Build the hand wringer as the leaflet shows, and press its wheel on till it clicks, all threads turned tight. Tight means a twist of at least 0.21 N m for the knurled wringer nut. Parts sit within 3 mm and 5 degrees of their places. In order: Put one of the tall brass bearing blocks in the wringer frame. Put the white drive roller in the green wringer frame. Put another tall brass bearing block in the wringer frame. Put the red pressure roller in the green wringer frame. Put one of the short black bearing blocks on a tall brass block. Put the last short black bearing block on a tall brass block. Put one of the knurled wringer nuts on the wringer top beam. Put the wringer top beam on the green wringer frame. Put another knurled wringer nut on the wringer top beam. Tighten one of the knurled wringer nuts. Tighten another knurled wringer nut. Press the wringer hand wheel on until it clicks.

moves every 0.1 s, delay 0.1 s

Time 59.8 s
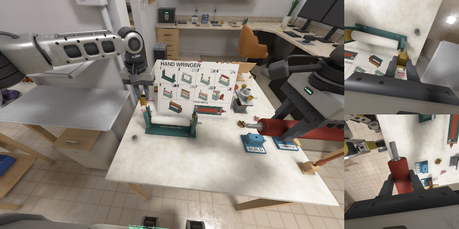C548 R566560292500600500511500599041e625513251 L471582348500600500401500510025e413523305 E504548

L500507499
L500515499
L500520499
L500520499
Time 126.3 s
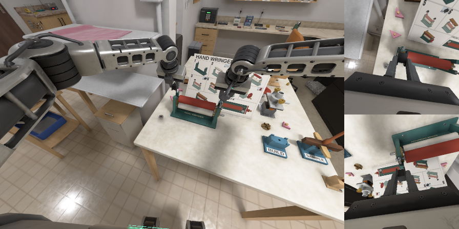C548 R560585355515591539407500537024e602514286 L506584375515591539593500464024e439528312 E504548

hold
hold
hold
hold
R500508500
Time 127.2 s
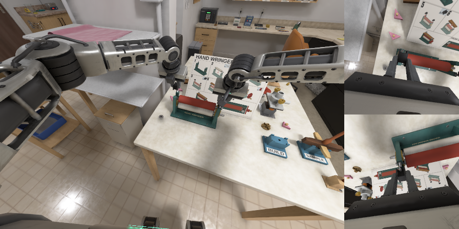C548 R559592354515591539407500536024e601518287 L506585376515591539593500464024e439528312 E504548

R500509500
R500506500
R500505500
hold
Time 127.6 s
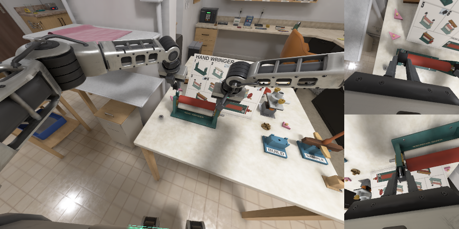C548 R559596354515591539407500537024e601520288 L506585376515591539593500464024e439528312 E504548

hold
hold
R501504500
R501508499
R501510499
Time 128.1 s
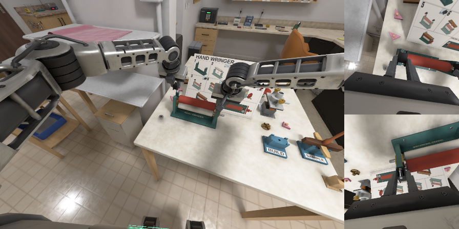C548 R560597354515591539407500536024e601520288 L506585376515591539593500464024e439528312 E504548

R501508500
hold
hold
R500500499
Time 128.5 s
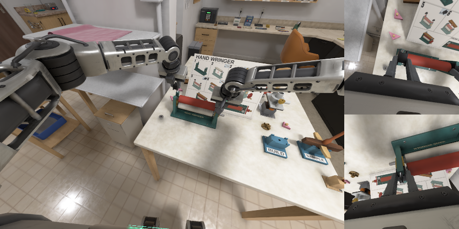C548 R560600354515591540407500536024e601522288 L506585376515591539593500464024e439528312 E504548

hold
L500501500
L500507500499500499500
L500515499499500498500
L500520499
L499521500
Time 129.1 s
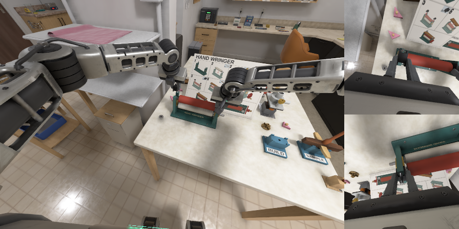C548 R560600354515591540407500536024e601522288 L506589375516591539593498464024e439531312 E504548

L500515500e502505500
L500509500e501502500
L500505500e501501500
L500504500
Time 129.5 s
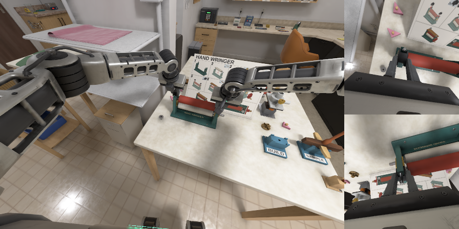C548 R560599354515591540407500536024e601521288 L506595376517591539593498464024e439533312 E504548

hold
L500501499
hold
hold
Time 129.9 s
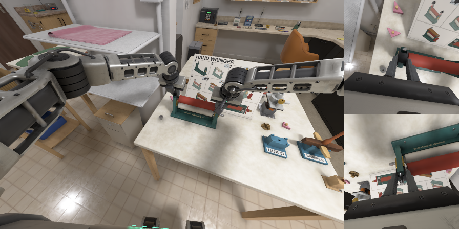C548 R560600354515591540407500536024e601522288 L506596376516591539593498464024e440534312 E504548

L499505500
L499509500
L499509500
L499506500
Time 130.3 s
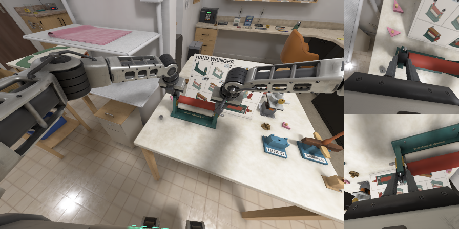C548 R559600354515591540407500536024e601522288 L506599376517591539593498464024e440535312 E504548

hold
L499501500
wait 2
R501500500500500499510 L499501500500500500510
R501500500500500499509 L499501500500500500509
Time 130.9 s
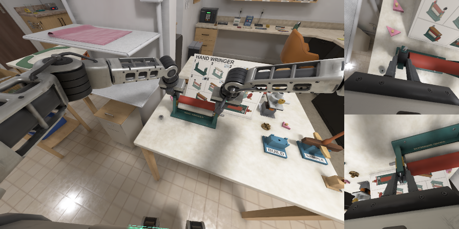C548 R560600354515591540407500536026e601522288 L506600376517591539593498464026e440536312 E504548

hold
hold
R499496500 L501495500
R499489500 L501488500
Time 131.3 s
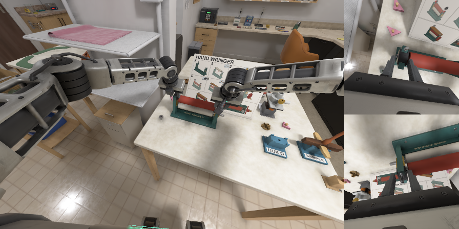C548 R560599354516590540407500536033e601521288 L506599376517591539593498464033e440536312 E504548

R500478499 L499478498
R501468496 L497467495
R502466490500508502500 L488464485498499501500
R502474482500521506500e504484493 L474471468494498502500e468478494
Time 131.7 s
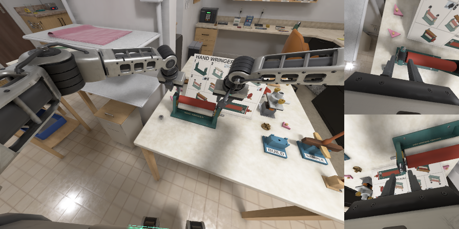C548 R560587352516591539409499540033e603516286 L503587373516591538593498464033e435529312 E504548

R503482475500531508500e504488493 L464478457492498503500e457480490
R504485470499535508500 L460482452492498503500e455483486
R505486468499535508500 L461483451492498503500
R504487467500535508500 L461484451491498503500
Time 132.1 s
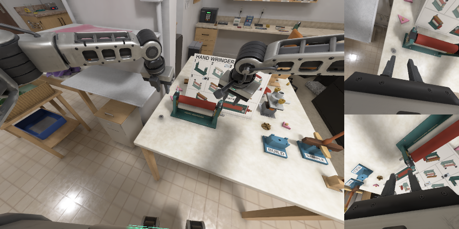C548 R562580340522593529439490579033e606511282 L487578353511595528595499467033e416521306 E504548

R504487467500535508500 L461484451491498503500
R504487468500535508500 L460484451491498503500
R503487468500535508500 L460483451491498503500
R503487468500536508500 L461483451492498503500e464492470
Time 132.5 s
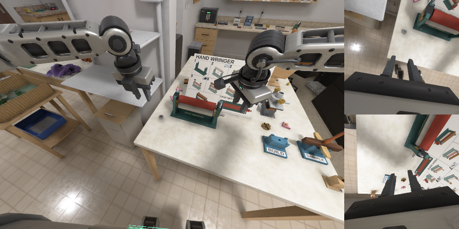C548 R563574326523596518488485598033e610510277 L470570332507598517596499470033e399518296 E504548

R503487468499536509500 L461483451492498503500e467493468
R502487468499535509500 L460483451491498503500e468496465
R502487468500535508500 L463484454491498503500e471498465
R502487468500535508500 L467486459492499503500
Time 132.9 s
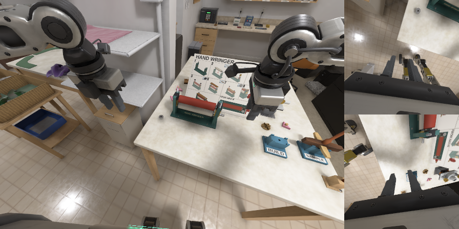C548 R564568312516598507541487590033e616509269 L453563312503600506596499474033e385516282 E504548

R502486469499535508500e514499477 L474489467494499502500
R502486469499535508500e513499475 L483493478496499501500
R501488471500533508500e513501474 L491496489497499501500
R501489474500530507500 L496499496
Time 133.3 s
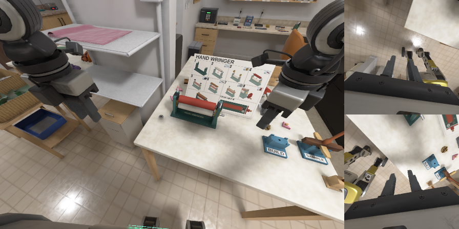C548 R565562298506600501581495558033e622509258 L445559302500600500597500475033e380517273 E504548

R501491480499523505500
R500495487499515503500
R500497493500508502500
R500499498500504501500
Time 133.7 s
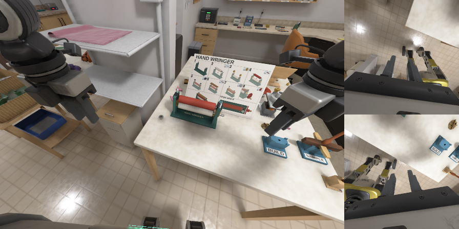C548 R565560292500600500593500536033e624511252 L445560302500600500597500475033e380517273 E504548

hold
hold
R500500500
B499500498
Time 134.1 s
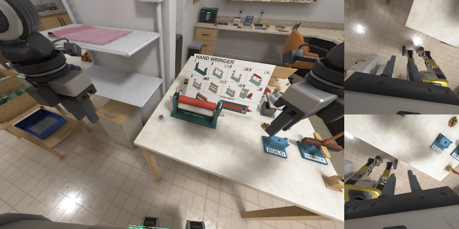C548 R565560292500600500594500534033e624511252 L445560302500600500597500475033e380517273 E504548

B496500492
B492500483
B487500473
R501500499 L501499499 B483501464
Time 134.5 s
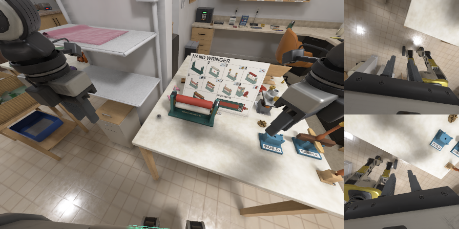C548 R565560292500600500594500535033e624511252 L445560302500600500597500475033e380517273 E504548

B480501456
B477501448
B473501441
R501500499 L501500500 B470502435
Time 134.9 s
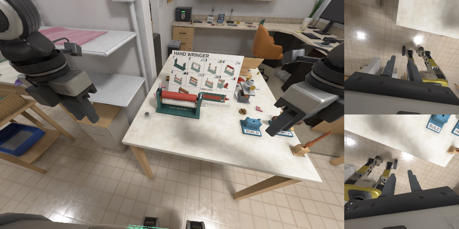C548 R565560292500600500594500535033e624511251 L445560302500600500597500475033e380517273 E504548

B468502430
L500500500500501500500 B466502426
B464503422
B463503420
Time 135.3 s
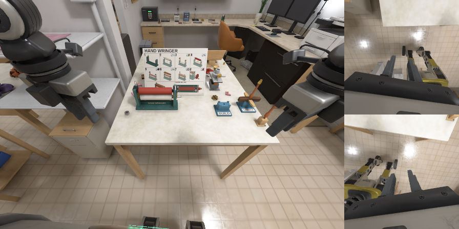C548 R565560292500600500594500535033e624511251 L445560302500600499597500474033e380517273 E504548

B463503419
B463503419
R500500500 B463503419
B464502421
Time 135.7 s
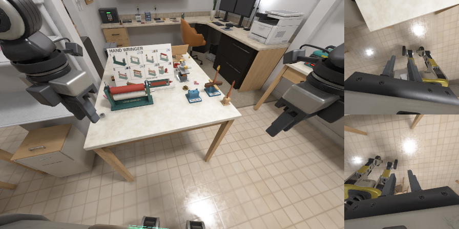C548 R565560292500600500594500535033e625511251 L445560302500600499597500474033e380517273 E504548

B466502425
B468502429
B470502434
B473502440
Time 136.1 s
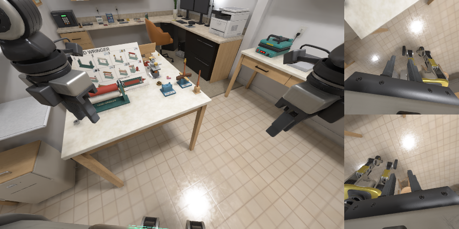C548 R565560292500600500594500535033e625511251 L445560302500600499597500474033e380517274 E504548

B476501447
R499500501 B479501455
B483501463
L499500500 B487500471
